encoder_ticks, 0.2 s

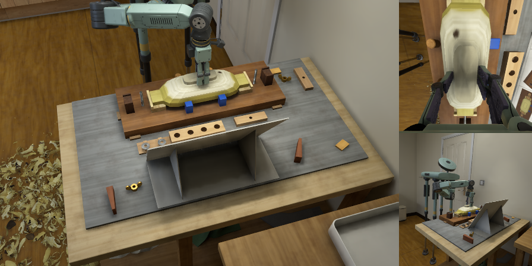R joints 68 109 -66 123 -61 98 -29, 581 -2 152, 0 0 -100, 100 0 0, 53. Torso joints 579. Base. Camera 1603 -308 1120, -61 18 -78, 28 96 1
2817,3290,1295,3444,1353,3165,1721,53,579,0,0,2048

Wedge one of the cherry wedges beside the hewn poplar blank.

2817,3298,1311,3427,1372,3180,1715,53,579,0,0,2048
